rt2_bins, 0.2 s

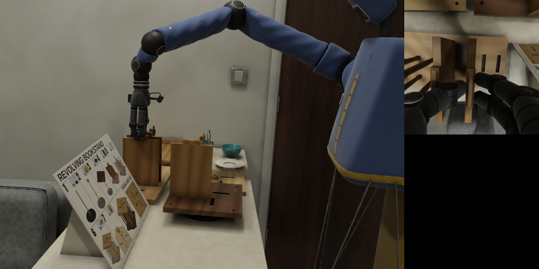R 901 56 229, -1 5 -100, -3 100 5, 8, tips 0 -18 177, 15 13 178, -15 13 178. Base. Camera 460 1403 581, 14 -96 -24, -99 -16 4

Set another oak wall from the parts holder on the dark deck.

0 128 128 128 128 128 128 255 128 139 121 128 119 124 128 120 124 128 128 128
